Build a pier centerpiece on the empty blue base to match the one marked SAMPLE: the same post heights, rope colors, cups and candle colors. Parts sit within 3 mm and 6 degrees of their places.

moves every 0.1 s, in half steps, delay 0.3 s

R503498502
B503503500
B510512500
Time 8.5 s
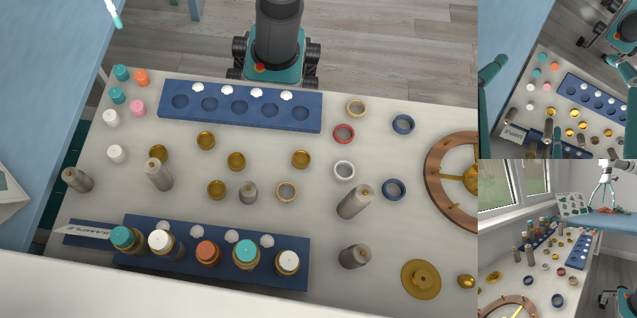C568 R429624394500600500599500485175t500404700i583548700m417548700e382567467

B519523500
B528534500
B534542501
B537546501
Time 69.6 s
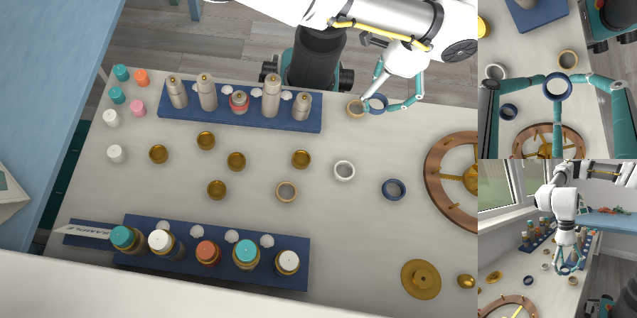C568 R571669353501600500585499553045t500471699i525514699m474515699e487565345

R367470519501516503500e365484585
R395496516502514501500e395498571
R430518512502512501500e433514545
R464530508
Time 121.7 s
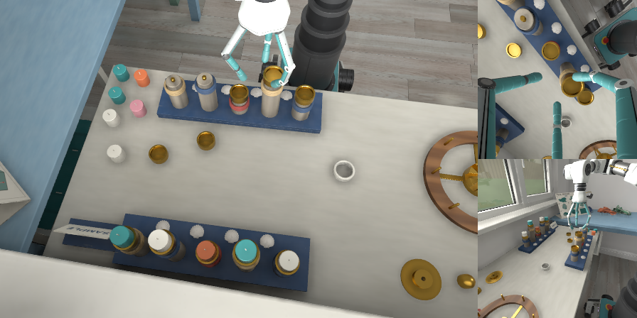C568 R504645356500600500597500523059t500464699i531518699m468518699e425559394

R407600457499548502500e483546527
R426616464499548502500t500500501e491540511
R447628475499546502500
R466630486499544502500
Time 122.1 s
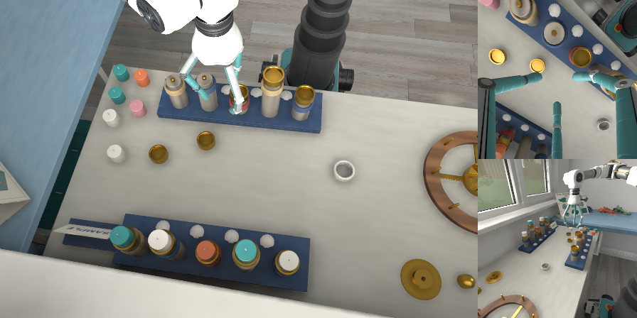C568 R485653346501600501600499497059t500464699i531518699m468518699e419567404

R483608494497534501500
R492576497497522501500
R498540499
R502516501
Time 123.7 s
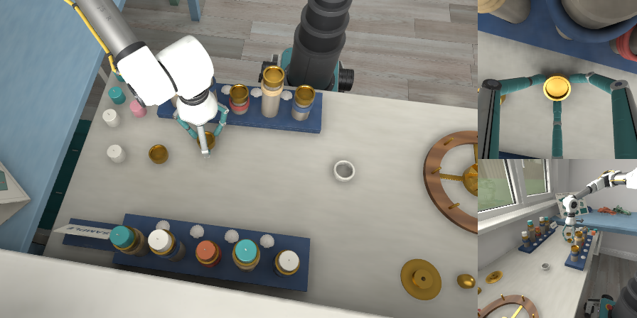C568 R473690341500600500592500462045t500472700i525515700m474515700e419580401

R502494501t500513496i485491495m516490495
R502484501
R502468501t500511497
R503440502500494500500i485492496
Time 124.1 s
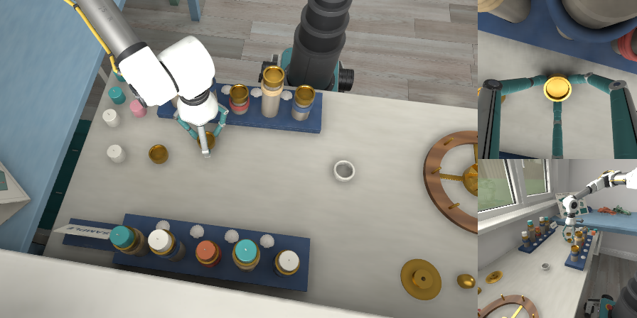C568 R473690341500600500592500462040t500474699i523513699m476514699e419580400

R502414504500486500500
R504396509500474500500m515490495e492468531
R503388514500464500500
R505386525502456501500
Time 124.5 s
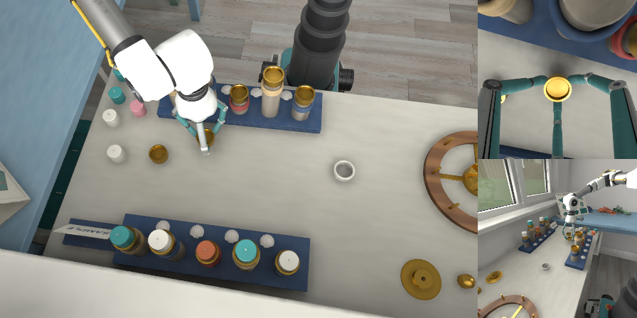C568 R473685341500600500593500463040t500475699i523513699m477514699e418579402

R505390537502452501500
R506396549502450501500
R505404563502450501500
R506412575502450501500
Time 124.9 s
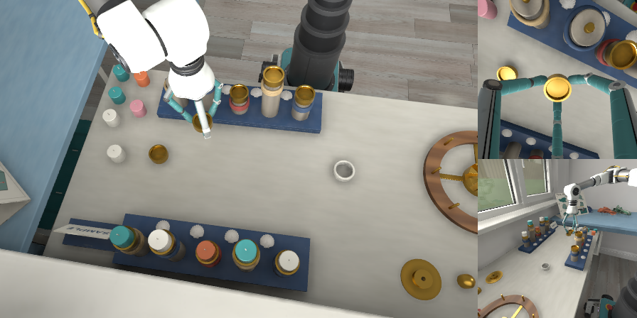C568 R473667343500600500598500482040t500474699i522513699m476514699e417574407

R507424583502452501500
R508444584500456500500
R507472578502460501500
R507508559502466501500
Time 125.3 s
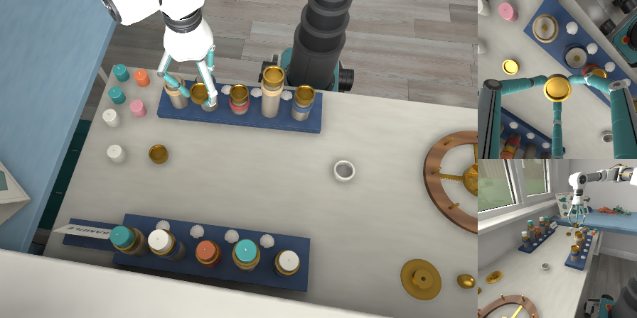C568 R474652353500600500599500510040t500474699i522513699m476514699e414572417

R505534537502470501500
R504542519
R502534508
R502518504500496500500
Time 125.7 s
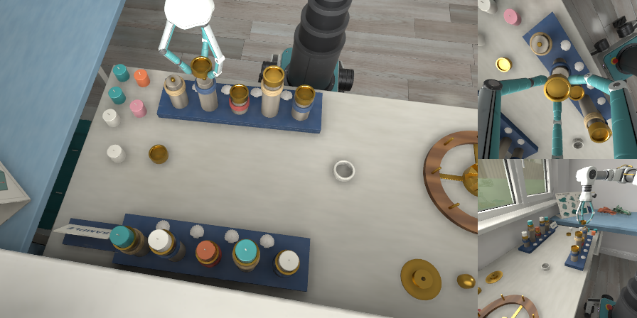C568 R475648365500600500595500532040t500474699i522513699m476514699e412574426

R503508502
hold
hold
hold
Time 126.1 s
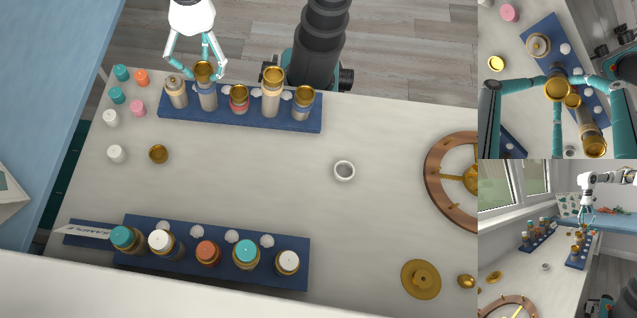C568 R475654366500600500593500538040t500474699i522513699m476514699e412576428

hold
R502500501
R502502501
R502506501
R502508501
R502508501
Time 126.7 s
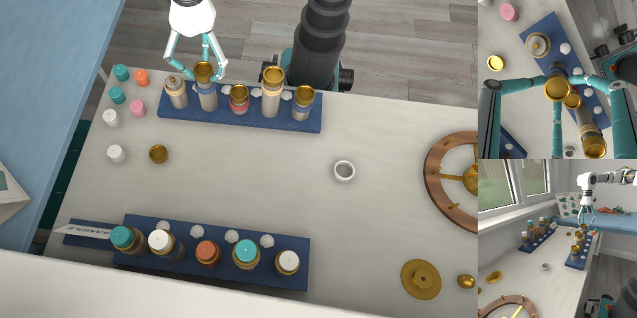C568 R475655366500600500593500538040t500474699i522513699m476514699e412576428

R502508501
R502508501
R502508501
hold
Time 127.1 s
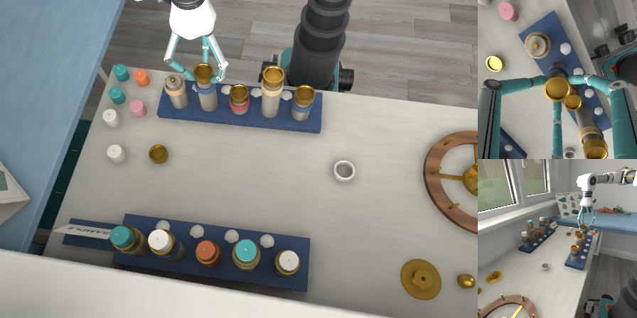C568 R475656366500600500593500538040t500474699i522513699m476514699e412577428

hold
hold
hold
Rt500505499i493496498m508495498
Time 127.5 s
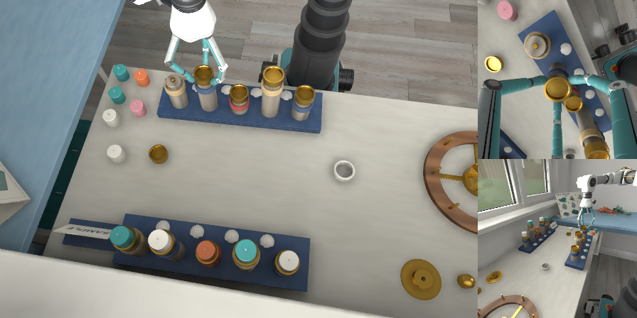C568 R474658366500600500593500538040t500474699i522513699m476514699e412577428

R503498502500498500500t500501500i500500501m500500501
Rt500499500i501500500m499500500
R503498502500500500500t500499500i501501500m499501500
Rt500498499i501501499m499501499
R502494501t500498500i502501500m498501500
R502482501t500493500i506503500m494503500
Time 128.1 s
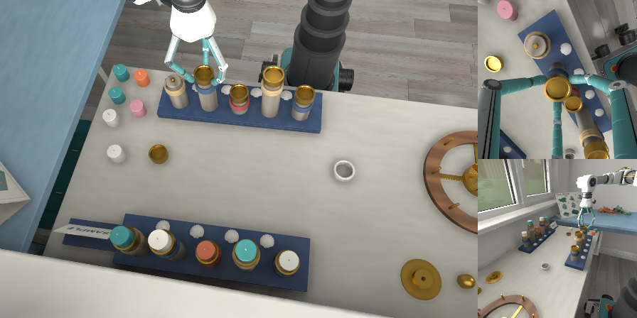C568 R475658366500600500592500539043t500473699i524514700m475514700e412577428

R501466498t500493501i506503500
R494446491i505502500
R484432480
R463446457
